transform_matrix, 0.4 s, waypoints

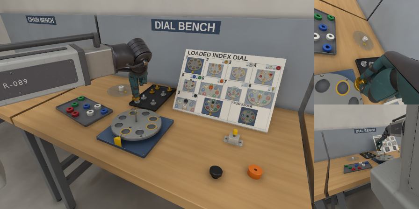R 611 -140 139, 1 0 -100, 74 68 0, 0, tips 15 41 122, 23 61 123, 6 47 120, -8 29 65, -17 30 57. Base. Camera 41 -588 494, 74 45 -50, 50 -86 -3
matrix: -0.677 0.736 0.009 0.611 0.736 0.677 -0.004 -0.140 -0.009 0.004 -1.000 0.139; gripper: 0.000; thumb: 0.015 0.041 0.122; index: 0.023 0.061 0.123; middle: 0.006 0.047 0.120; ring: -0.008 0.029 0.065; little: -0.017 0.030 0.057
base: 0.000 0.000 0.000

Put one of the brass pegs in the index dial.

matrix: -0.890 0.456 0.003 0.504 0.456 0.890 0.001 -0.169 -0.002 0.002 -1.000 0.133; thumb: 0.016 0.053 0.117; index: 0.021 0.049 0.119; middle: 0.006 0.045 0.119; ring: -0.008 0.029 0.063; little: -0.016 0.030 0.058
